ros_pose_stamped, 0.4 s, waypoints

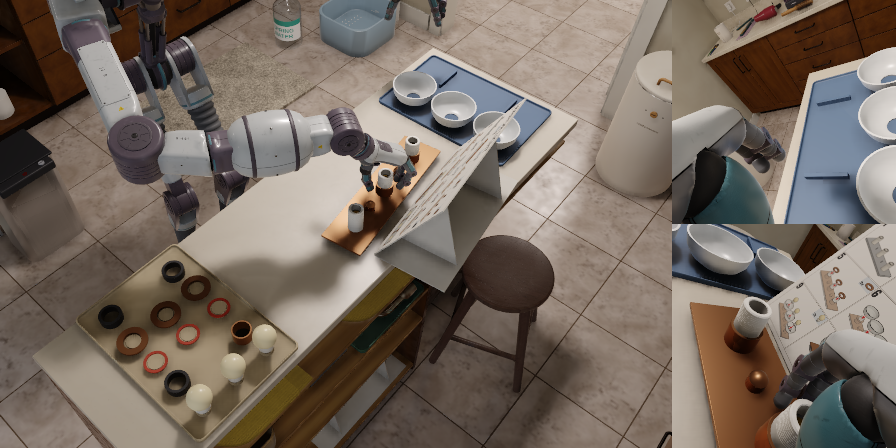R 734 222 51, -1 0 -100, 39 92 0, 55, tips 21 21 153, 34 96 155, 9 96 155. L 382 612 194, 0 0 -100, -70 -71 0, 119, tips 22 14 152, 34 -130 153, 9 -130 155. Camera 1557 -551 1267, -50 38 -78, 60 80 0
right_pose: {position: {x: 0.7339, y: 0.2217, z: 0.0514}, orientation: {x: -0.200, y: -0.980, z: 0.000, w: 0.004}}
right_gripper: {position: 0.0550}
right_thumb: {thumb_x: 0.0213, thumb_y: 0.0206, thumb_z: 0.1533}
right_index: {index_x: 0.0339, index_y: 0.0962, index_z: 0.1550}
right_middle: {middle_x: 0.0089, middle_y: 0.0958, middle_z: 0.1546}
left_pose: {position: {x: 0.3818, y: 0.6122, z: 0.1941}, orientation: {x: 0.925, y: -0.380, z: 0.003, w: 0.001}}
left_gripper: {position: 0.1190}
left_thumb: {thumb_x: 0.0219, thumb_y: 0.0135, thumb_z: 0.1516}
left_index: {index_x: 0.0339, index_y: -0.1301, index_z: 0.1534}
left_middle: {middle_x: 0.0087, middle_y: -0.1298, middle_z: 0.1548}

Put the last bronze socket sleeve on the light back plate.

right_pose: {position: {x: 0.7346, y: 0.2195, z: 0.0963}, orientation: {x: -0.200, y: -0.980, z: 0.000, w: 0.004}}
right_gripper: {position: 0.0559}
right_thumb: {thumb_x: 0.0215, thumb_y: 0.0203, thumb_z: 0.1533}
right_index: {index_x: 0.0338, index_y: 0.0963, index_z: 0.1550}
right_middle: {middle_x: 0.0088, middle_y: 0.0962, middle_z: 0.1545}
left_pose: {position: {x: 0.3819, y: 0.6121, z: 0.1941}, orientation: {x: 0.925, y: -0.381, z: 0.003, w: 0.001}}
left_thumb: {thumb_x: 0.0218, thumb_y: 0.0136, thumb_z: 0.1515}
left_index: {index_x: 0.0331, index_y: -0.1296, index_z: 0.1533}
left_middle: {middle_x: 0.0087, middle_y: -0.1299, middle_z: 0.1548}
